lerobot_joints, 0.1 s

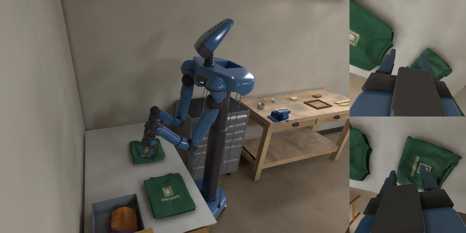R joints -22 7 125 0 -114 -3, 462 -64 217, 29 11 -95, 41 -91 2, 64. L joints -14 14 115 -3 -114 37, 523 120 219, 27 -1 -96, 40 -91 12, 64. Torso joints 759. Base. Camera 784 1381 1206, -31 -82 -48, -94 33 3
{"right_j1.pos": -21.8, "right_j2.pos": 6.9, "right_j3.pos": 124.5, "right_j4.pos": -0.3, "right_j5.pos": -113.6, "right_j6.pos": -2.8, "right_grip.pos": 69, "left_j1.pos": -13.8, "left_j2.pos": 14.1, "left_j3.pos": 115.3, "left_j4.pos": -3.5, "left_j5.pos": -113.7, "left_j6.pos": 36.6, "left_grip.pos": 68, "t1.pos": 758.8, "forward.pos": 0.0, "left.pos": 0.0, "turn_left.pos": 0.0}

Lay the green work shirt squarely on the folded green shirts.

{"right_j1.pos": -20.7, "right_j2.pos": 8.9, "right_j3.pos": 121.0, "right_j4.pos": -2.3, "right_j5.pos": -113.2, "right_j6.pos": 0.5, "right_grip.pos": 69, "left_j1.pos": -13.4, "left_j2.pos": 7.6, "left_j3.pos": 122.7, "left_j4.pos": -2.8, "left_j5.pos": -112.6, "left_j6.pos": 31.3, "left_grip.pos": 68, "t1.pos": 758.8, "forward.pos": -0.1, "left.pos": -0.1, "turn_left.pos": 0.0}
